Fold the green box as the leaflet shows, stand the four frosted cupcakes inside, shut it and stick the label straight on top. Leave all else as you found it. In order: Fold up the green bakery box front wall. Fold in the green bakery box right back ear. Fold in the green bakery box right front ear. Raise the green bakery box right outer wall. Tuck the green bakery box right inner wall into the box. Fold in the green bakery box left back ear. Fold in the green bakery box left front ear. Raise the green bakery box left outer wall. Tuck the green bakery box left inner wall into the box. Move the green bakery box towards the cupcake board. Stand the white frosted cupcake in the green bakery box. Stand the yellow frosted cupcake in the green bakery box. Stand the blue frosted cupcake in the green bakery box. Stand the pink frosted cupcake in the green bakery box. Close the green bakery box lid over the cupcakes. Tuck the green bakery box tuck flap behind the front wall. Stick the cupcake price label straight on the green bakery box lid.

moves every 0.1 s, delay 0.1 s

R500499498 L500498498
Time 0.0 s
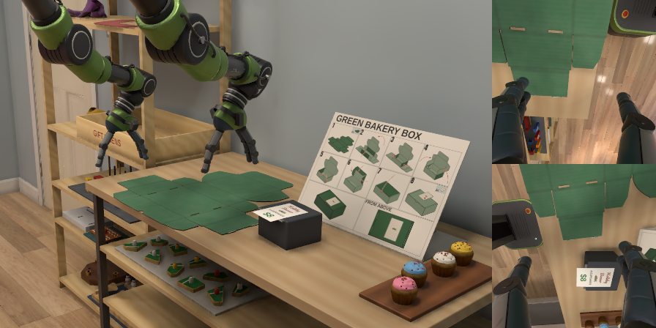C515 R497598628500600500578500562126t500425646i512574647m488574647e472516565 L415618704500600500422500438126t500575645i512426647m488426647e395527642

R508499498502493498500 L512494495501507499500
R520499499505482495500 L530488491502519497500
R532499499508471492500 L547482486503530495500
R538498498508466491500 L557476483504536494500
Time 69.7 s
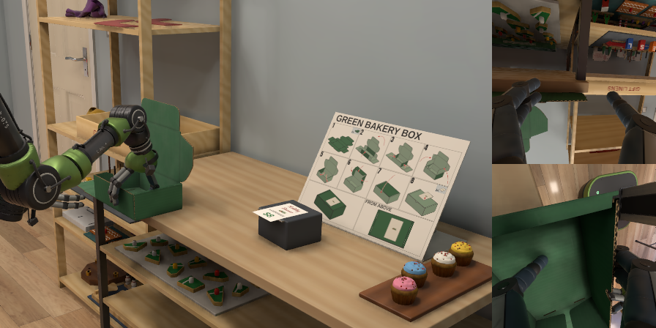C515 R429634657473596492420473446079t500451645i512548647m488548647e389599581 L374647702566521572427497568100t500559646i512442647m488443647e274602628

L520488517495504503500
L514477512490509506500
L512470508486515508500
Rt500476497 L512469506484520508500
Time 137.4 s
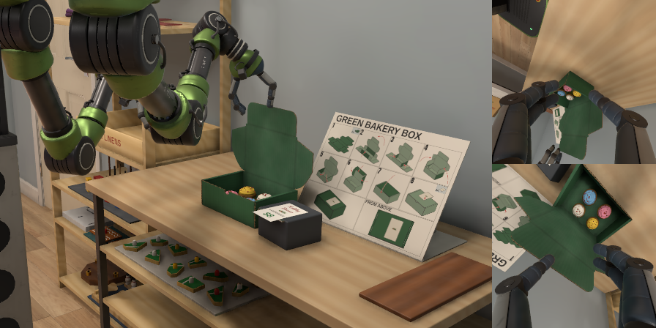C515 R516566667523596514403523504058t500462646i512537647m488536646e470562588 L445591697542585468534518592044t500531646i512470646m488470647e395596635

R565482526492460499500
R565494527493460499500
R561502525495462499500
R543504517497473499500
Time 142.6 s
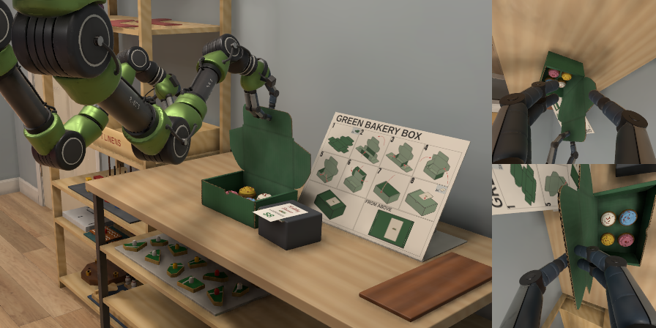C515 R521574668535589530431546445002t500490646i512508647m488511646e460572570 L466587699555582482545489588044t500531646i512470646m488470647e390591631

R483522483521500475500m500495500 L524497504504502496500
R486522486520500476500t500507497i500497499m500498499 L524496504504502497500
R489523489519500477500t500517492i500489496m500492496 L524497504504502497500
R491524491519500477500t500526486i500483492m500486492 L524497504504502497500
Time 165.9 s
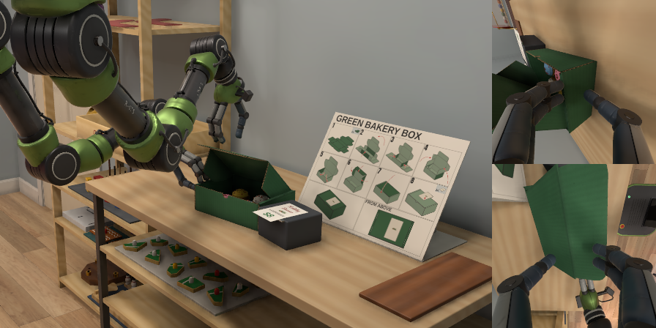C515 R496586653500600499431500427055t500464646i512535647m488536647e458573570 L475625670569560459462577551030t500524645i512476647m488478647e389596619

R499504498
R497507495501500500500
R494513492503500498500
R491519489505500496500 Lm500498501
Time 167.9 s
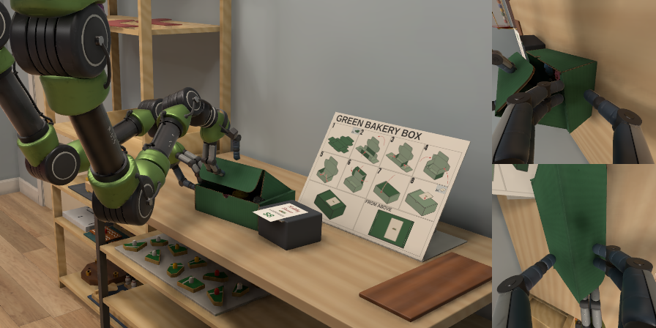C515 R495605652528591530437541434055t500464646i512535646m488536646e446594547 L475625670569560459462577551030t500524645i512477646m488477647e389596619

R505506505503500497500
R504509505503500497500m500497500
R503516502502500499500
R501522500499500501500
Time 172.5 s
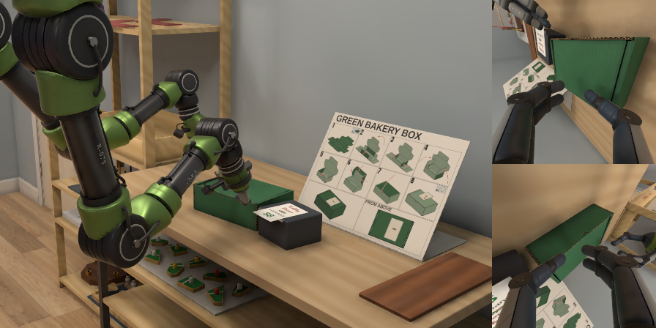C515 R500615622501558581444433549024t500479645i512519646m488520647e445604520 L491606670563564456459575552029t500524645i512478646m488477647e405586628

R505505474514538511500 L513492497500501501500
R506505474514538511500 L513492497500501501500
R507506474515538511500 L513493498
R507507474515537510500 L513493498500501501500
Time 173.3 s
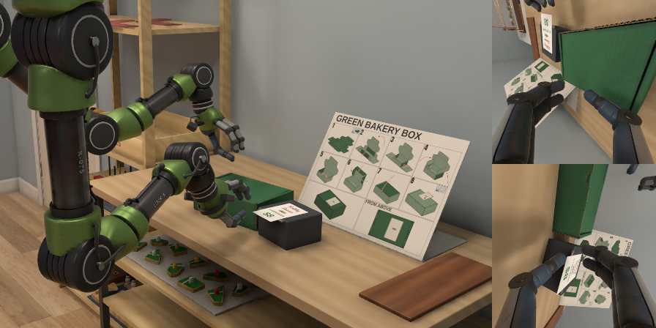C515 R506619605558539572508410543024t500479645i512519646m488520647e433606502 L500601669560565454459575553029t500524645i512478646m488477647e412579631

R506511478512531510500 L510494498
R503507486508520506500
hold
hold
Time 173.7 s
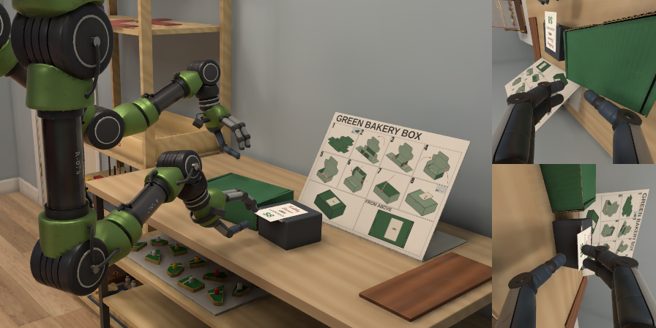C515 R509622598576538553530407523024t500479645i512519646m488520647e431606499 L504600668559566453459575552029t500524645i512478646m488477647e415577632

L500498499
hold
hold
hold
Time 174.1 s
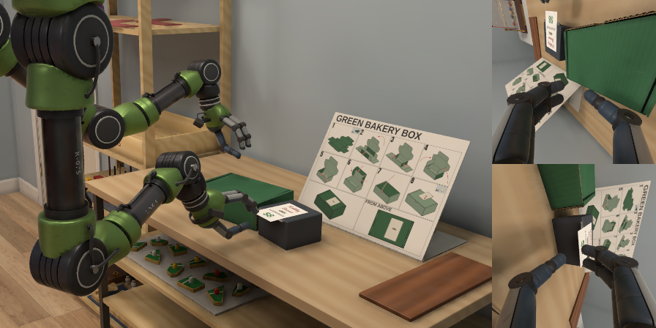C515 R509623597577538551531407521024t500479645i512519646m488520647e431606498 L504599668559566453459575552029t500524645i512478646m488477647e415576632

hold
R500499500
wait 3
R508499503
R517499507500501500500
R522499510
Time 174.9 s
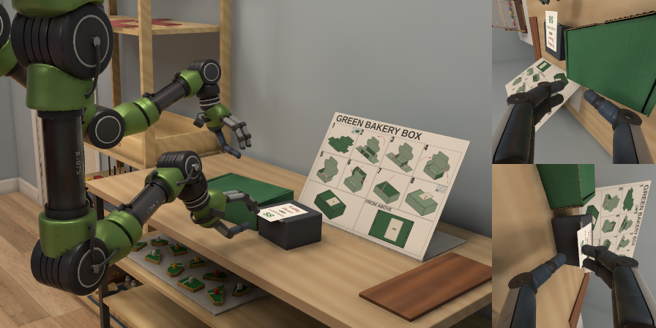C515 R510622598577538551531407521024t500479645i512519646m488520647e431606499 L504599668559566453459575552029t500524645i512478646m488477647e415576632

R522500512
R517499510
R512499507
hold
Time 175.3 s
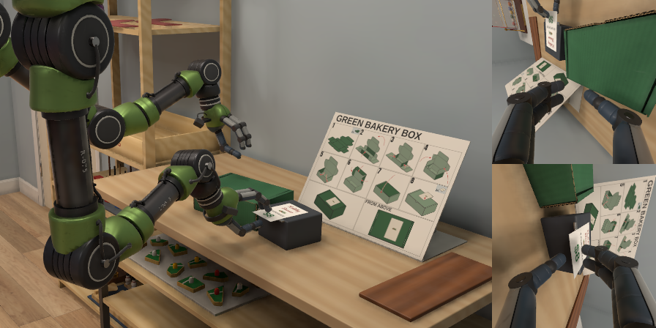C515 R517623602578538551532407521024t500479645i512519646m488520647e435606505 L504599668559566453459575552029t500524645i512478646m488477647e415576632

hold
hold
hold
Rt500505500i500496500m500495500
hold
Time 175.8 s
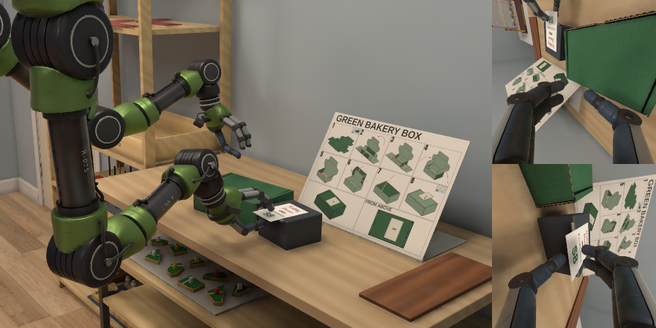C515 R518622602578538551531407521024t500479645i512519646m488520647e436606506 L504599668559566453459575552029t500524645i512478646m488477647e415576632

Ri500496500m500495500
Rt500505500i500495500m500495500
Rt500505500m500495500
Ri500495500m500495500
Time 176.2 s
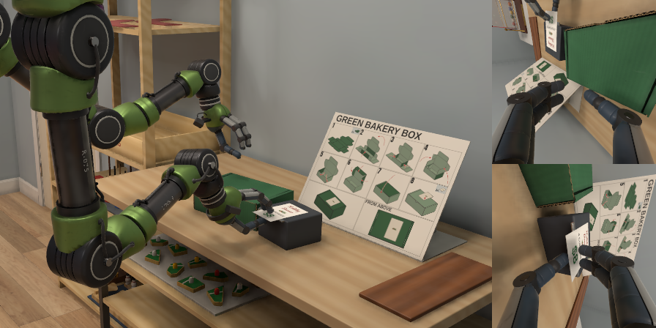C515 R518622602578538551531407521012t500485645i512514646m488514647e436606506 L504599668559566453459575552029t500524645i512478646m488477647e415576632

Rt500505500i500495500m500495500
Rt500505500i500495500m500495500
Rt500505500i500495500m500495500
Rt500505500i500495500m500495500
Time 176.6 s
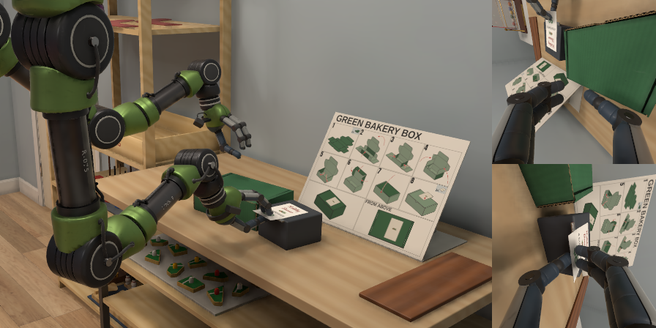C515 R518622602578538551531407521002t500490645i512510647m488509647e436606506 L504599668559566453459575552029t500524645i512478646m488477647e415576632

R500498500t500501500i500499500m500499500
R501495500t500509495i500493496m500492496
R501490501t500518489i500486492m500485492
R502484501t500524485i500481490m500480489
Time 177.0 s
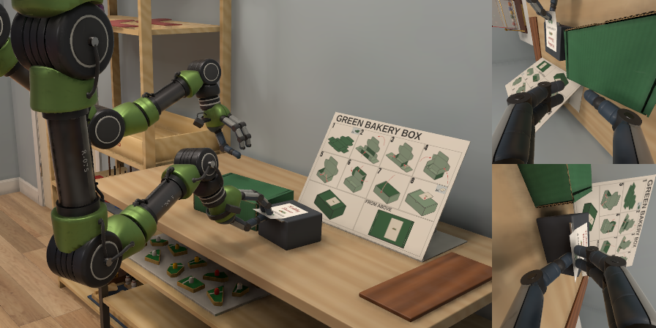C515 R518622602578538551531407521000t500493645i512508646m488507647e436606507 L504599668559566453459575552029t500524645i512478646m488477647e415576632

R501478501t500522486i500482491m500481490
R500472500t500521487
R499468499t500520488
R497466498
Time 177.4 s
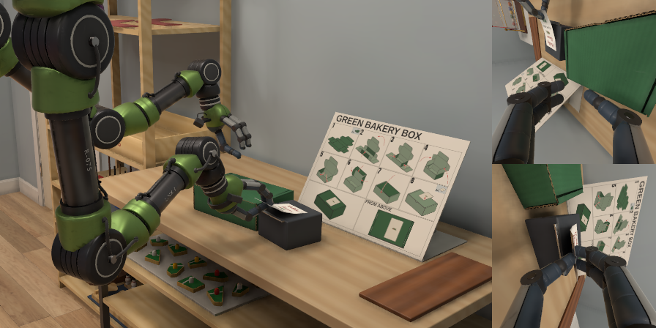C515 R519615603578538551531407521000t500495643i512507646m488506646e437606509 L504599668559566453459575552029t500524645i512478646m488477647e415576632

R496466497
R494467496
R494474495
R496483496
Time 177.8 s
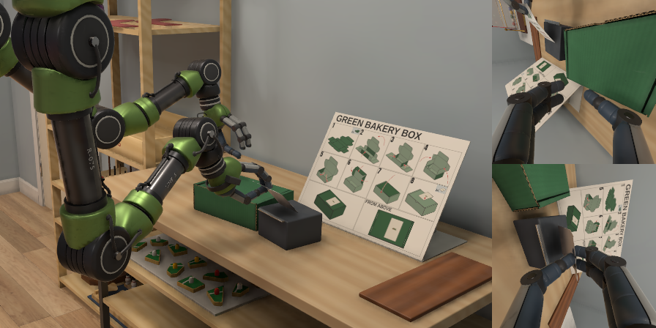C515 R518604602577538551532407521000t500495643i512507646m488506646e439605511 L504599668559566453459575552029t500524645i512478646m488477647e415576632

R498492498
hold
hold
hold
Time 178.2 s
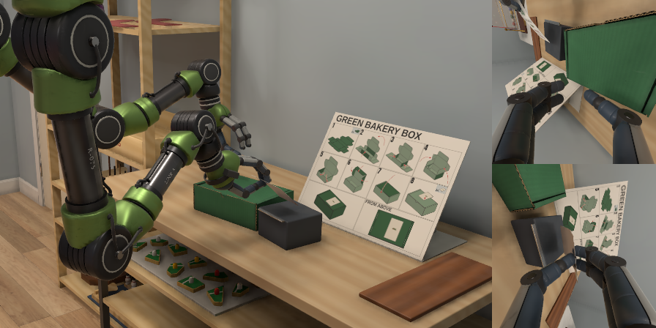C515 R517601602578538551532407521000t500495643i512507646m488506646e439605512 L504599668559566453459575552029t500524645i512478646m488477647e415576632

R493492521500496500500
R487487542500493500500 L498499499
R482488561500490500500 L498499500
R480494568500490500500 L497500501500501500500
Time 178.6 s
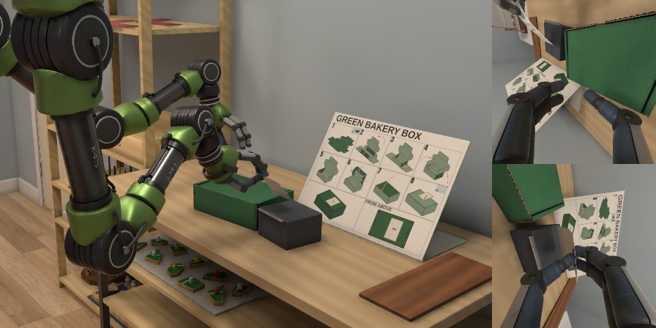C515 R515599610575538554530407522000t500495643i512507646m488506646e441605516 L504599668559566453459575552029t500524645i512478646m488477647e415576632

R480499570500489500500
R480501571500489500500
R481502571501488500500 L498499499
R482503567501489500500t500519490i500482491
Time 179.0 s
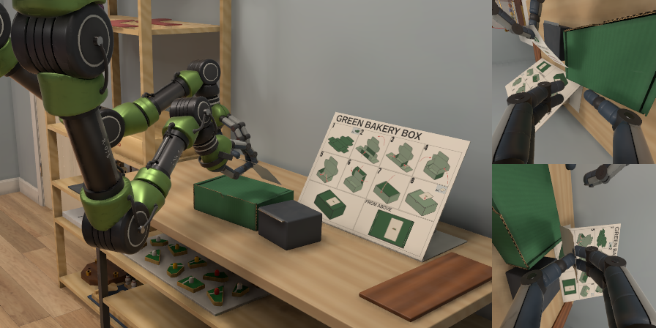C515 R509598633569538562527407526000t500495643i512507646m488506646e445601530 L503599668559566453459575552029t500524645i512478646m488477647e415576632

R487502547501492500500 L498499499
R493501525
R497500508
hold
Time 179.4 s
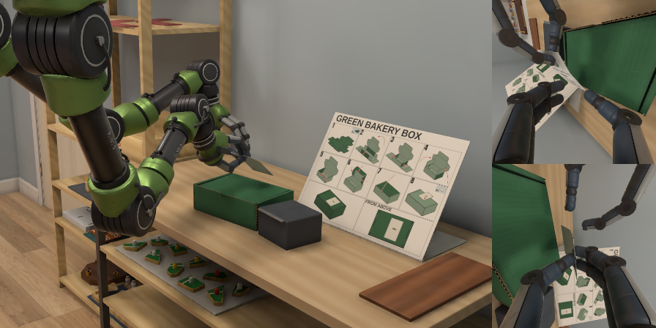C515 R505599649563537568525407527000t500495644i512506646m488506646e447597541 L503599668559566453459575552029t500524645i512478646m488477647e415577632

R499499499500499500500
hold
hold
R500506499
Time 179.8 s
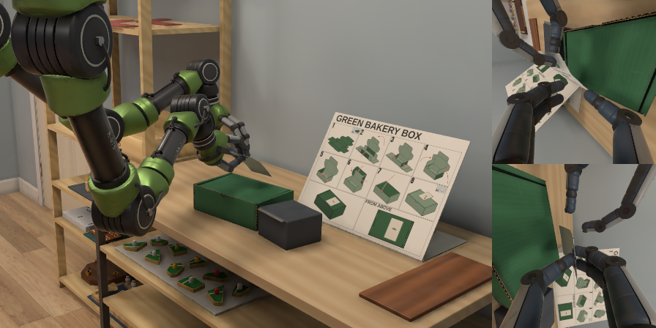C515 R505599649563537568525407528000t500495644i512506646m488506646e447597541 L503599668559566453459575553029t500524645i512478646m488477647e415577632

R500513499
R499516498
R499515498500500501500
R498516497497500503500
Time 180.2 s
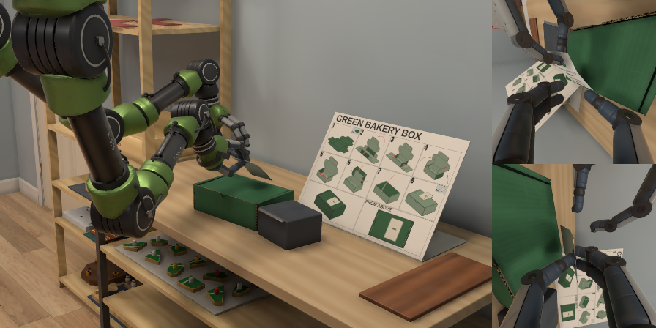C515 R505603649563537568525407528000t500495644i512506646m488506646e447597540 L503599668559566453459575553029t500524645i512478646m488477647e415577632

R497520496494500506500 L501501497
R496522495490500509500 L511507490501498501500
R495522494487500511500 L523514482501496501500
R496518495485500513500 L531520476501495501500
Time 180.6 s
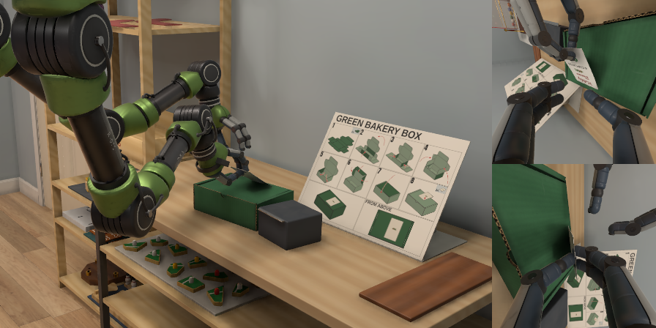C515 R504610648560546565531411534000t500495644i512506646m488506646e447597540 L505601667559566453458574552029t500524645i512478646m488477647e415577632

R497515495484500514500 L534524474501494501500
R498510497486500513500 L528530477501495500500
R499507498489500510500 L521535483501496500500
R499503498493500507500m500481490 L511532490
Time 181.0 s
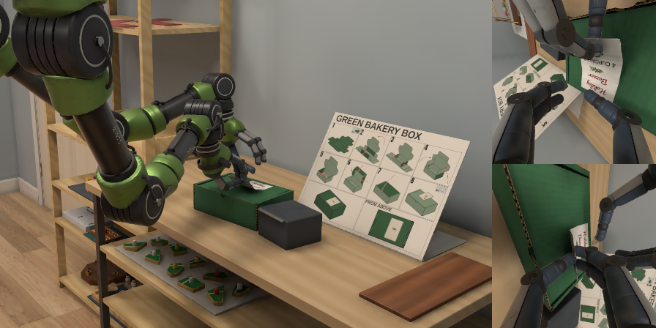C515 R503616647551565556544424548000t500495644i512506646m488506646e451593546 L515609660561567457455573550029t500524645i512478646m488477647e419577627

L505525494
L500514497
R499499499
Lt500503501
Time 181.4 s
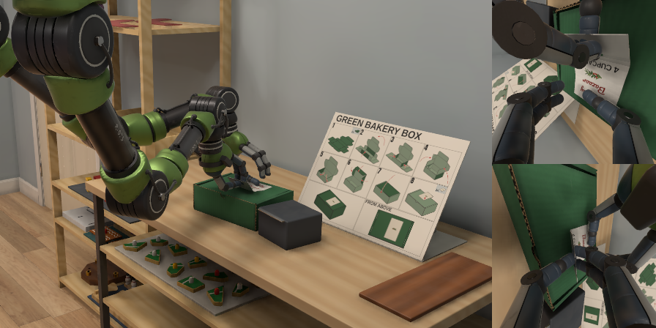C515 R503616646548569553547428551000t500495644i512506646m488506646e452591549 L517617658562567459454573550027t500521645i512478646m488477647e419577625

Lt500504501
Lt500506501
Lt500506502
Rt500510496i500490496m500490496 L500502498t500507502
R500498499t500501500i500499500m500499500 L500503498t500508502
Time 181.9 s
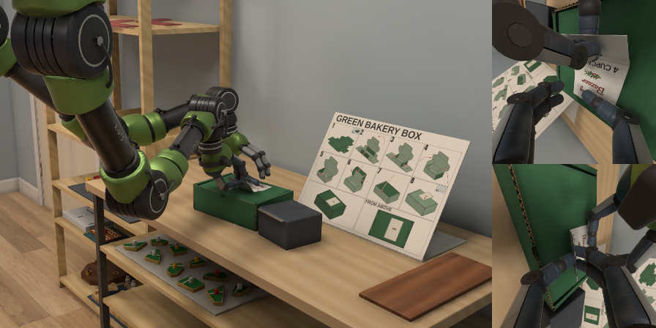C515 R503616646548569553547428551000t500495644i512506646m488506646e453591549 L517617658562567459454573550026t500520644i512478646m488477647e419578625

Rt500499500i500501500m500501500 L500504498t500509502
R500497500t500497500i500503500m500503500 L500505498
R501498500t500496499i500504499m500504499 Lt500510502
R501498500t500491500i500508500m500509500 Lt500511503
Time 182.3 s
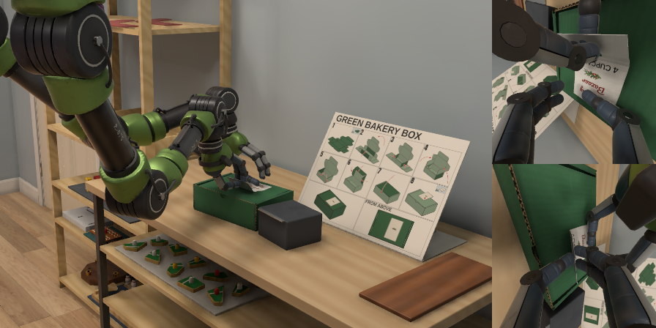C515 R503616646548569553547428551000t500493644i512508646m488508646e453591549 L517617658562567459454573550026t500520644i512478646m488477647e419577625

R499498498t500488500i500508500m500509500 L500505498t500512503
R495497493t500487502i500507501 Lt500513503
R488496486500500499500t500490501 Lt500514503
R480496477502500498500t500493501
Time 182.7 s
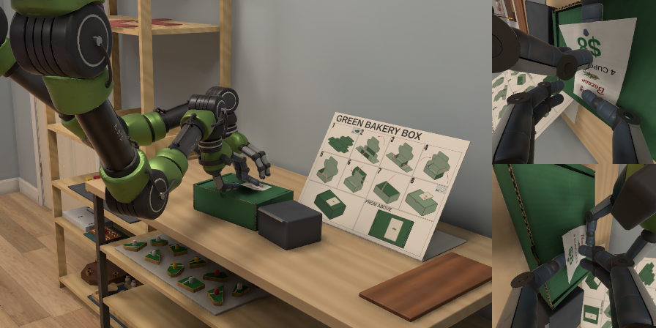C515 R502615646548569553547428551014t500484644i512515646m488515646e453591549 L517617658562567459454573550026t500520644i512478646m488477647e419577625

R474492468503500497500 L499505499t500516504
R473486459505499495500t500500501 Lt500517504
R486479457508500493500t500504500 L498500498t500517504
R507475460511500491500 L499492498t500517503
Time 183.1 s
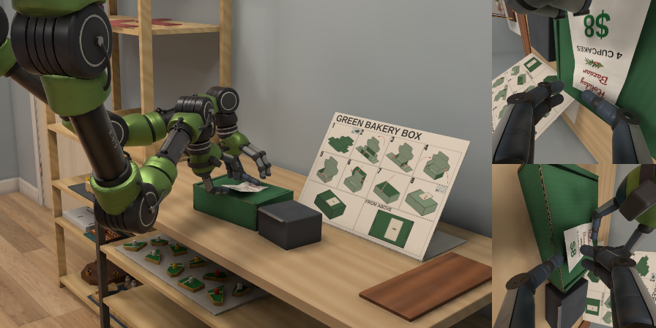C515 R495613637551566556544425549025t500475646i512517646m488518646e447597541 L517617658562567459454573550026t500521645i512478646m488477647e419577625

R525471463512500490500t500504499 L495488493t500517503
R534467464511500490500 L487489485
R535464464510500490500 L483497482
R534463464510500490500 L486506485t500504500
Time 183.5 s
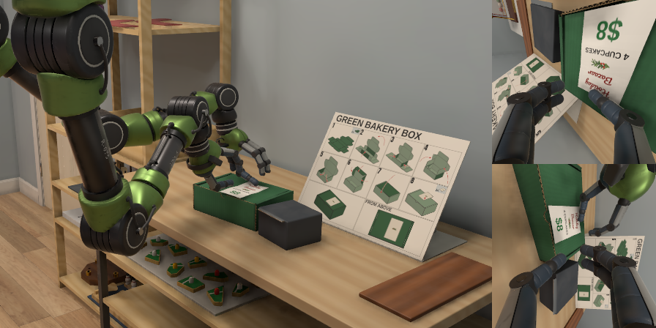C515 R501604625556553563536415539020t500480645i512517646m488518646e445602528 L516614656562567459454573550038t500533648i512478646m488477647e418579624

R528470470508501492500 L492512491t500501499
R518481481505501495500 L496516496t500499499
R509492492 L498510498t500500499
L499498498t500502501
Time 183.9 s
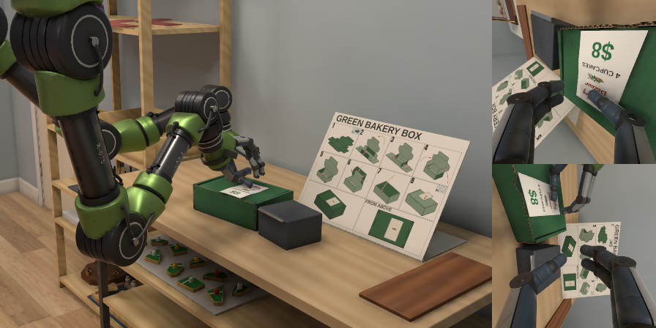C515 R510594615561542567528409531020t500481645i512517647m488518646e445603522 L513615653562567459454573551033t500528646i512478646m488477647e415582621

L496490493t500504502
L489489484
L485495482t500500501
L487505486t500496499
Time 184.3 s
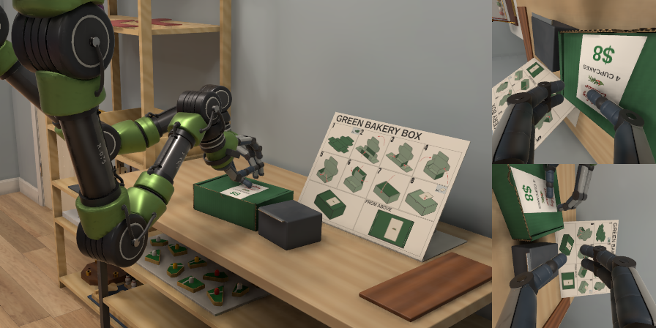C515 R511593615561541567528409530020t500481645i512517647m488518646e445603522 L512614652561567459454573550034t500529647i512478646m488477647e414583620

L493511493t500495499
L498514498
L500506500
L499494500t500501500
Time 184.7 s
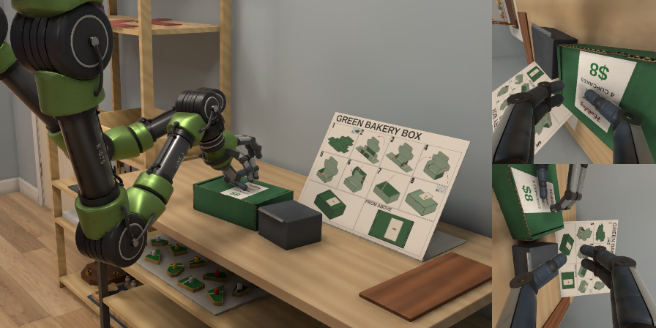C515 R511593615561541567528409530020t500481645i512517647m488518646e445603522 L509616648562567459454573550029t500523645i512478646m488477647e411587618

L496487495
L489487488t500503500
L487495485t500501500
L489505488
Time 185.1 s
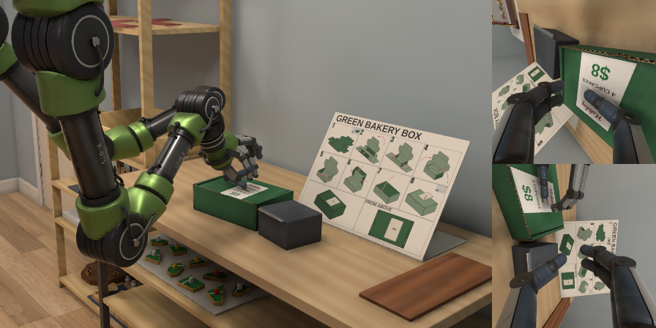C515 R511593615561541567528409530020t500481645i512517647m488518646e445603522 L508614647562567459454573550029t500524645i512478646m488477647e411587617

R499499499 L495511494
L498514497
L499507499
L499494499
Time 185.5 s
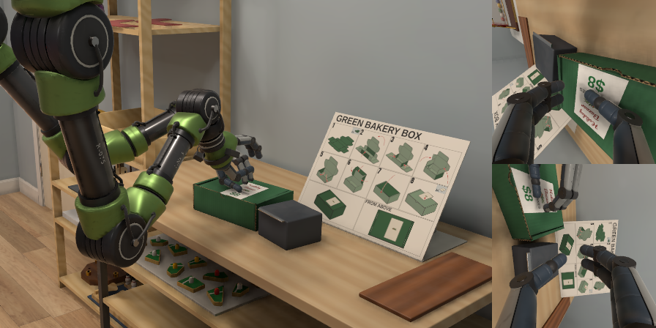C515 R511593615561541567528409530020t500481645i512517647m488518646e445603522 L505617645562567459454573550029t500523645i512478646m488477647e408590615

L496487495
L491487489t500503501
L489495487t500501500
L491505490
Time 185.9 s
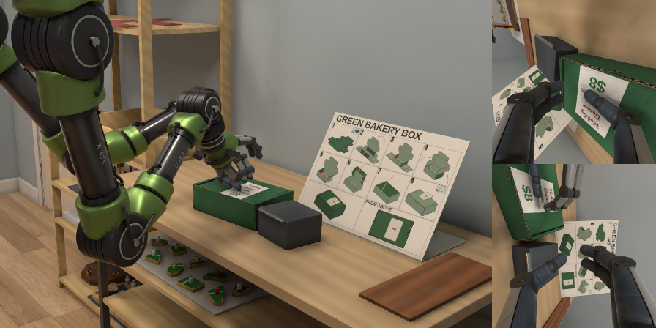C515 R511593615561541567528409530020t500481645i512517647m488518646e445603522 L504615643562567459454573550029t500524645i512478646m488477647e407590615

L495512495
L498513498
L499511499
hold
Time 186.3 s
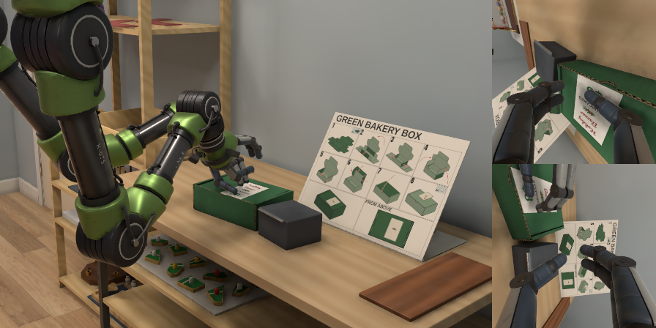C515 R511593615561541567528409530020t500481645i512517647m488518646e445603522 L502617641562567459454573550029t500523645i512478646m488477647e405592613

hold
Lt500505502
Lt500506503
Lt500508503
Rt500496500i500505500m500505500 L500502498t500513503i500496500m500496500
Rt500487500i500514500m500513500 L500495498t500524502i500487500m500487500
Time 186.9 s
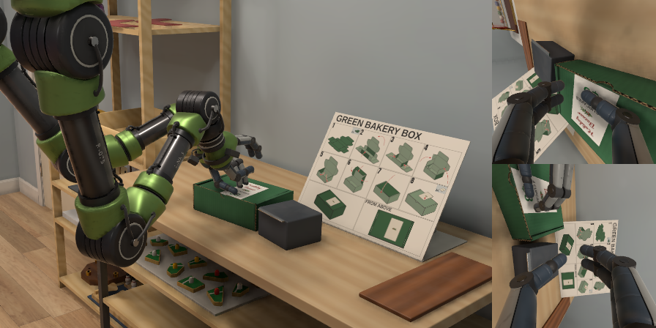C515 R511593615561541567528409530020t500481645i512517647m488518646e445603522 L502618642562567459454573550025t500519644i512478646m488477647e405592613

Rt500479500i500521500m500521500 L500486498t500536500i500480500m500480500
Rt500479500i500521500m500521500 L500475499t500538499
Ri500515500m500515500 L496468502500500500500t500535497
L484473514502500496500t500526497
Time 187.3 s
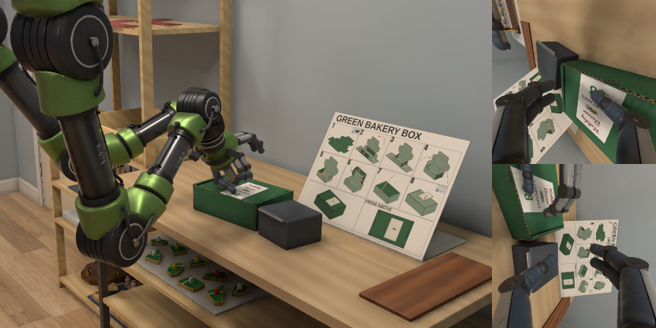C515 R511593614561541567528409530055t500463646i512535647m488535646e445603522 L503614641562567459454573550061t500539645i512462647m488461647e406591613

L471480527504501493500t500511498
L460487535505501492500t500489502
L456489539506500494500t500482503
L454490539506500495500t500483502
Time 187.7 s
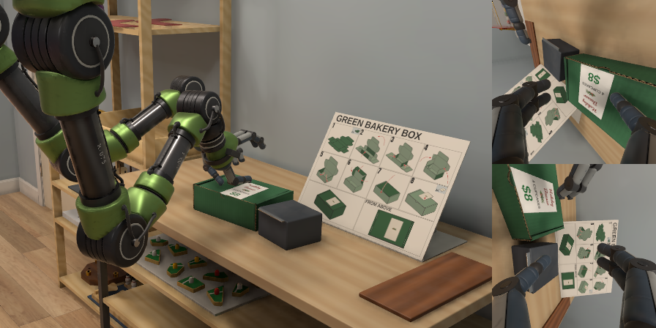C515 R511593615561541567528409530069t500456645i512543647m488542646e445603522 L496606648565565461458574553087t500561643i512458646m488457647e402593615

L454489539506500496500
L454490539507500496500
L454489539507500495500
L453490538508500495500
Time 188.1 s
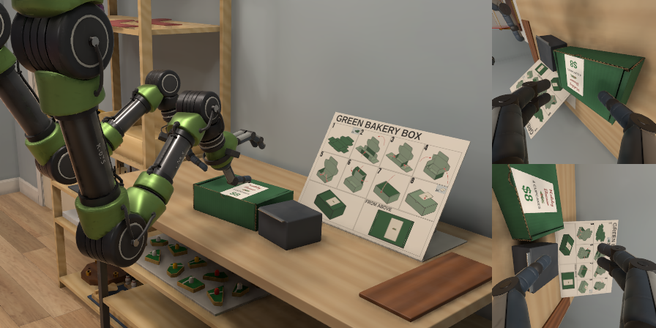C515 R511593615561541567528409530070t500456645i512543647m488542646e445603522 L481603661569564465462572558070t500545645i512458646m488457647e394595618

L455490536507499495500
L467493526506499496500
hold
hold
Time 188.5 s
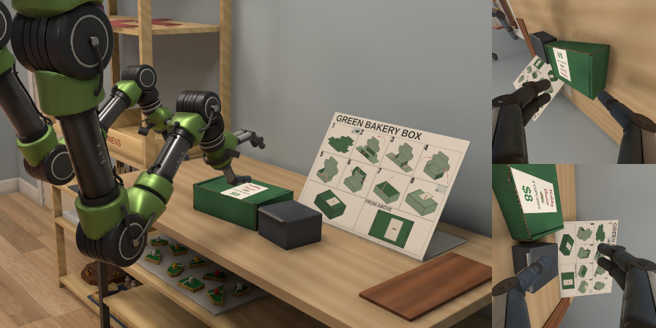C515 R511593615561541567528409530070t500456645i512543647m488542646e445603522 L468600673572562470466570563070t500545645i512458646m488457647e387597620

hold
hold
hold
L519502482497501503500
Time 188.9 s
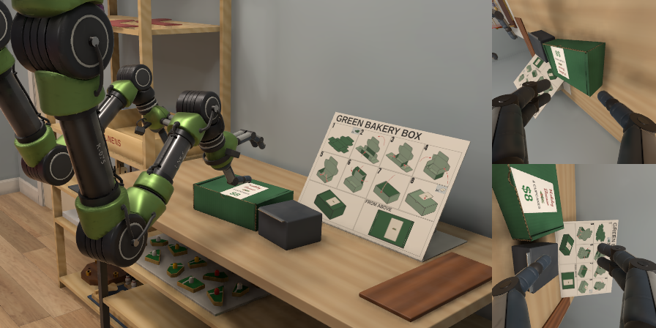C515 R511593615561541567528409530070t500456645i512543647m488542646e445603522 L466600675573562471467569564070t500545645i512458646m488457647e386597620

L539506465494502505500
L554509451493502507500
L559511445493502507500
L558511443493502506500
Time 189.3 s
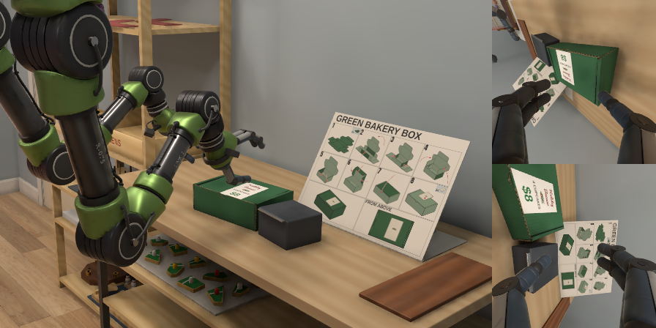C515 R511593615562541567528409530070t500456645i512543647m488542646e445603522 L475602667570564467464571561070t500545645i512458646m488457647e391596619

L557511442493502505500
L555510441493501508500
L552509443493501510500
L537513458494501508500
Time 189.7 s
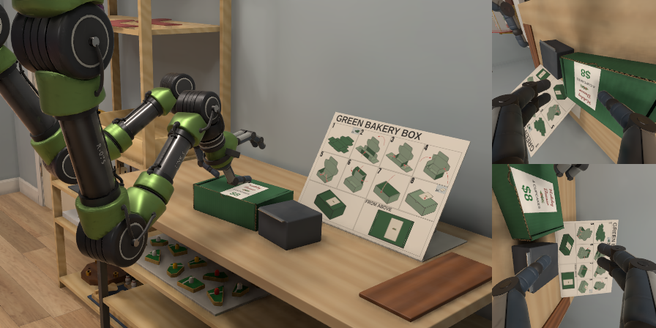C515 R511593615561541567528409530070t500456645i512543647m488542646e445603522 L494606648564566461460572556070t500545645i512458646m488457647e401593615

L520519476
L506522491
L500520497
L498514499500500500500
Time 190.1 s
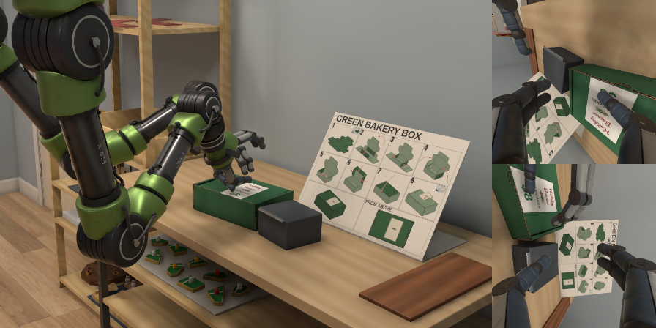C515 R511593615561541567528409530070t500456645i512543647m488542646e445603522 L503611637559568457455572553070t500545645i512458646m488457647e407591612

hold
hold
Lt500505501
Lt500507501
